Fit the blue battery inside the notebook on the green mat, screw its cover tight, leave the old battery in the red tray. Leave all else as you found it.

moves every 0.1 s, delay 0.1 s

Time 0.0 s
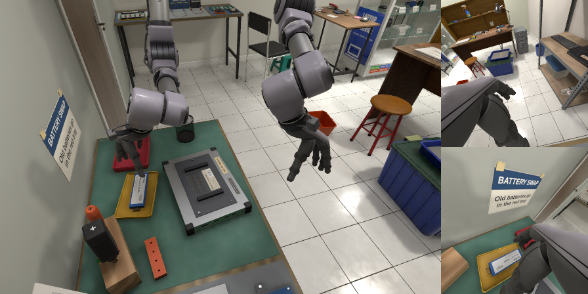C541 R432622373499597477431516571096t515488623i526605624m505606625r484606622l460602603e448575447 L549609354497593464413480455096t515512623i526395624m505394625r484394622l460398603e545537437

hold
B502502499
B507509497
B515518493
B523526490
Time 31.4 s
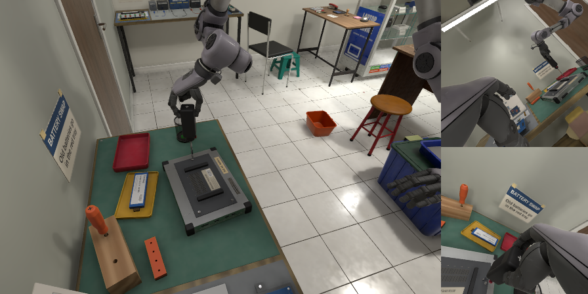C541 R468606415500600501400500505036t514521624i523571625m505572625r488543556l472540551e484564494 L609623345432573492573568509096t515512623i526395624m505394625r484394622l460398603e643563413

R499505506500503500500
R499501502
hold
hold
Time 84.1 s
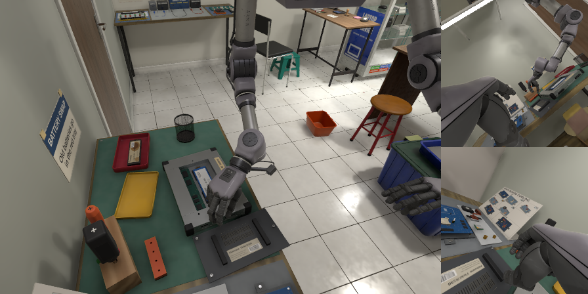C541 R498647345481591463435460436031t515524624i523570625m505570625r489540567l473537560e518590454 L609630345432573492573568509096t515512623i526395624m505394625r484394622l460398603e643571413

R505500488498519502500
R505500489498518502500
R504500490498516501500
R503500491499513501500
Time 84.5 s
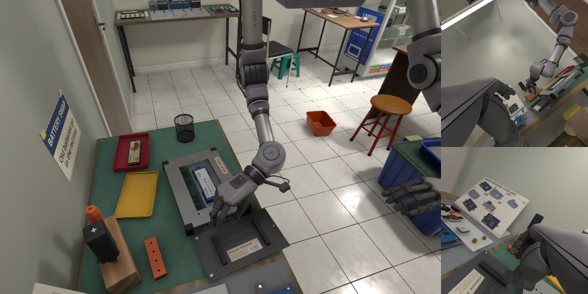C541 R499647340469589467421457458031t515524624i523570625m505570625r489540567l473537560e525588441 L609630345432573492573568509096t515512623i526395624m505394625r484394622l460398603e643571413

R502500494500509501500
R501500497500505501500
hold
hold
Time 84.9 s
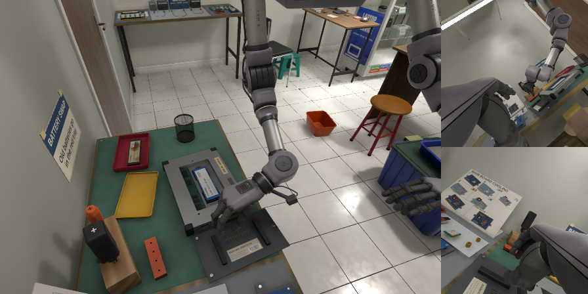C541 R500647338464588470417455468031t515524624i523570625m505570625r489540567l473537560e527587436 L609630345432573492573568509096t515512623i526395624m505394625r484394622l460398603e643571413

hold
R499502499502500497500
R497506497504500495500
R494509494507500491500
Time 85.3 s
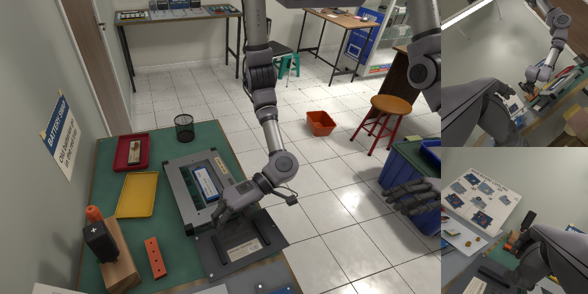C541 R500648338466590472416458467031t515524624i523570625m505570625r489540567l473537560e527587435 L610630345432573492573568509096t515512623i526395624m505394625r484394622l460398603e643571413

R492513492510500488500
R491514491512499486500
R491516491512499485500
R491516491512500486500
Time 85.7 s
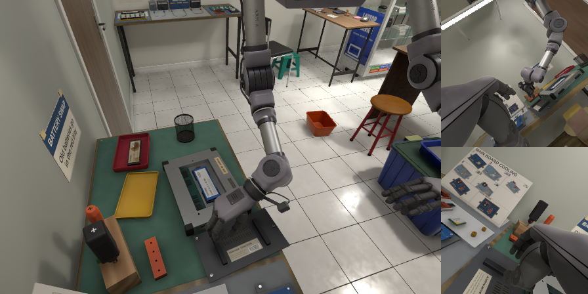C541 R497654335484598486410480461031t515524624i523570625m505570625r489540567l473537560e523586428 L610630345432573492573568509096t515512623i526395624m505394625r484394622l460398603e643571413

R492516492512500487500
R494516493509500490500
R496516496505500494500
R499516500
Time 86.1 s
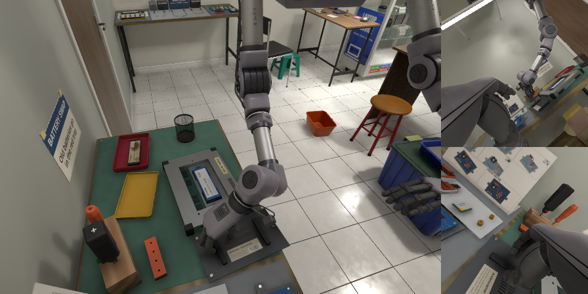C541 R494661332500600500408500460031t515524624i523570625m505570625r489540567l473537560e519583418 L609630344432573492573568508096t515512623i526395624m505394625r484394622l460398603e643571413

R501513501
R502508501
hold
hold
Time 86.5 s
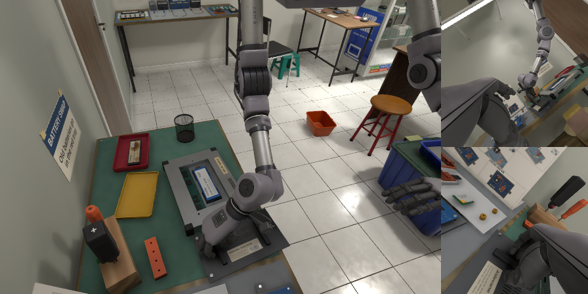C541 R494665332501600501408501460031t515524624i523570625m505569625r489540567l473537560e519582416 L609630345432573492573568509096t515512623i526395624m505394625r484394622l460398603e643571413

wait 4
Rt500504500i500497500m500496500
Rt500505500i500496500
Rm500495500
Rt500504500i500496500m500495500
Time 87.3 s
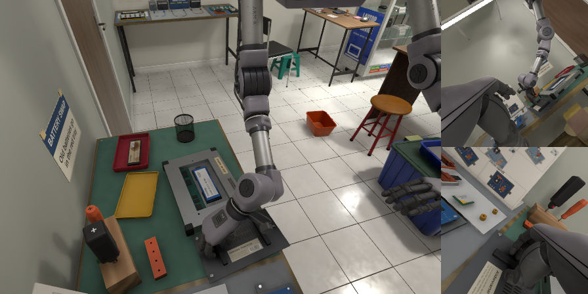C541 R494665332501600500408501460025t515527624i522568625m505566625r489540567l473537560e519582416 L609630344432573492573568508096t515512623i526395624m505394625r484394622l460398603e643571413

Rt500504500i500496500m500495500
Rt500504500i500496500m500495500
Rt500504500i500495500m500495500
Rt500505500i500495500m500495500
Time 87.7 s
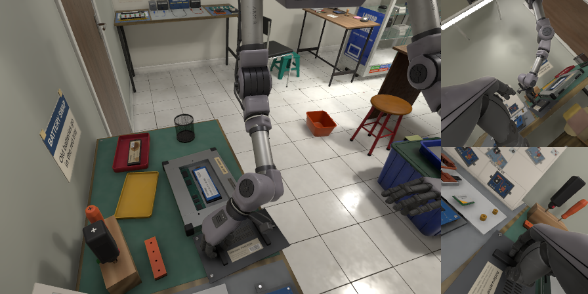C541 R494665332501600500408501460017t515531624i522565625m505560625r489540567l473537560e519582416 L609630344432573492573568508096t515512623i526395624m505394625r484394622l460398603e643571413

Rt500505500i500495500m500501500
R501503503501500499500t500501500i500495500m500501500
Ri500495500
Rt501509497i500496498m500495498r500500499l500500499
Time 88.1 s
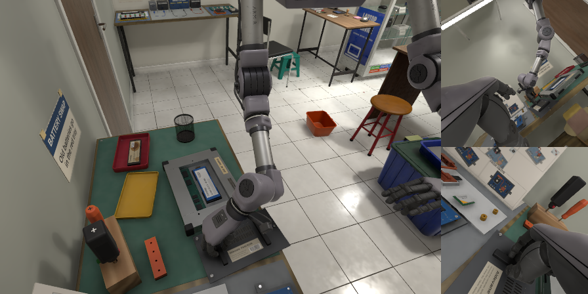C541 R494665332502600501408502460012t515533625i522559626m505560626r489540567l473537560e519582416 L609630344432573492573568508096t515512623i526395624m505394625r484394622l460398603e643571413

Rt502522492i499492496m500490495r500500497l500500498
Rt504532486i499487494m500486493l500500497
Rt504531486i499486494m500486493r500500497
Rr500500497l500500498
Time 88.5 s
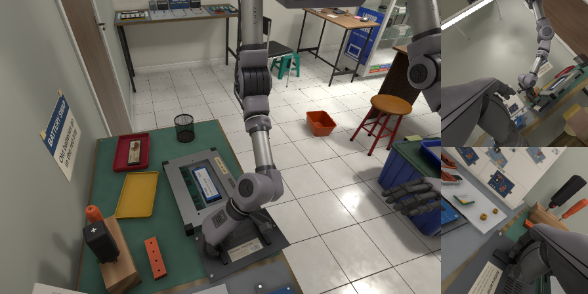C541 R494665332502600501408502460009t515535624i521558625m505559625r489540564l473537557e519582416 L609630344432573492573568508096t515512623i526395624m505394625r484394622l460398603e643571413

Rr500500497l500500498
Rm500485493r500500497l500500498
hold
R500499501r500501497l500501498
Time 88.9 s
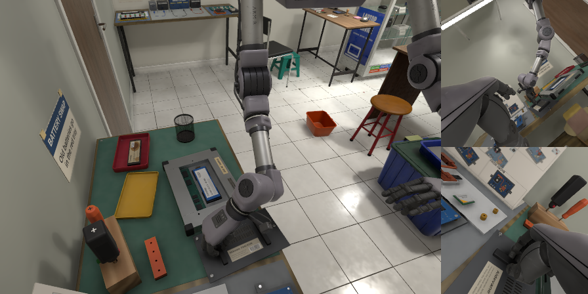C541 R494665332502600501409502460008t515535624i521558625m505559625r489540560l473537555e519582416 L609630344432573492573568508096t515512623i526395624m505394625r484394622l460398603e643571413

R500495501500500498500
R500489500500500498500
R499485499i499486495m500486493r500501498l500501498
R500478499500500499500
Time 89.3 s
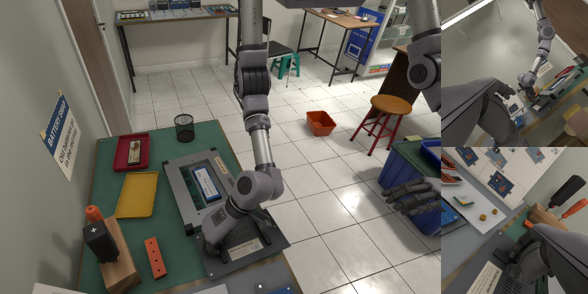C541 R494663333504600501409504460008t515535624i521558625m505558625r488541558l473538553e519583419 L609630345432573492573568509096t515512623i526395624m505394625r484394622l460398603e643571413

R500471499
R499473503501496500500
R499480508501491500500r500501500l500501499
R498489514500486500500
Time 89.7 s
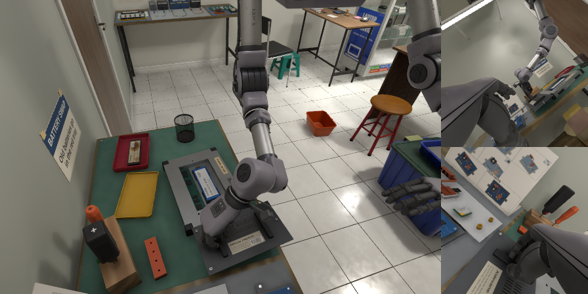C541 R494652333504600501410504456008t515535624i521558625m505558625r488542556l472539552e518586425 L610630344432573492573568508096t515512623i526395624m505394625r484394622l460398603e643571413

R497496516500483500500
R496500517500481499500
R496500517500481499500
R496500518500481500500
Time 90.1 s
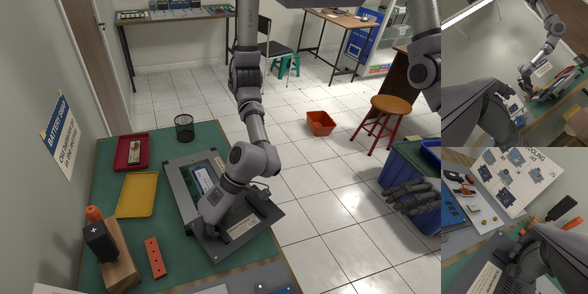C541 R493650339504600502422504437008t515535624i521558625m505558625r488543556l472540551e515588435 L610630345432573492573568509096t515512623i526395624m505394625r484394622l460398603e643571413

R497500518500481500500
R497500518500481500500
R497499518501481499500
R497500518501481499500
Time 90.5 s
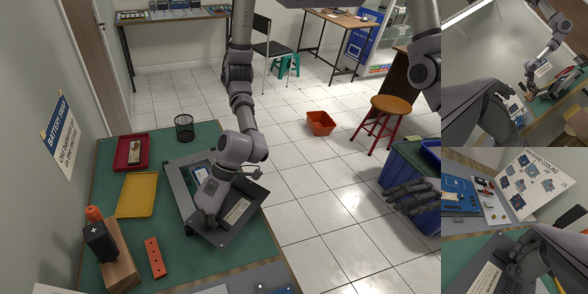C541 R492650348503600503446504416008t515535624i521558625m505558625r488543556l472540551e507589449 L609630345432573492573568509096t515512623i526395624m505394625r484394622l460398603e643571413

R496500517500481500500
R496500518500481500500
R497500517500481499500
R497499517500481499500
